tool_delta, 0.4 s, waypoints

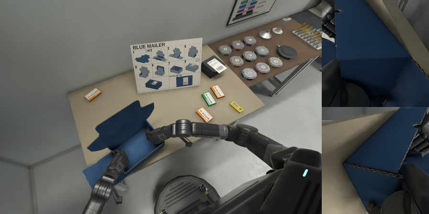R -25 850 337, -32 72 62, -76 20 -62, 12, tips 15 40 121, 21 69 125, 4 66 126, -12 62 122, -28 63 109. L -210 867 206, -42 73 53, -78 1 -63, 0, tips 10 -43 122, 18 -56 125, 4 -53 126, -13 -51 122, -28 -50 109. Base. Camera 885, 1 86 51, 100 -1 0

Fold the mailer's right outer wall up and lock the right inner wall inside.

R500499502488499511488t504520492i499481495m500486495r500495498l500500500 L511505508499500500500t509471485i501519493m501511495r501506497l501502500 B500500500
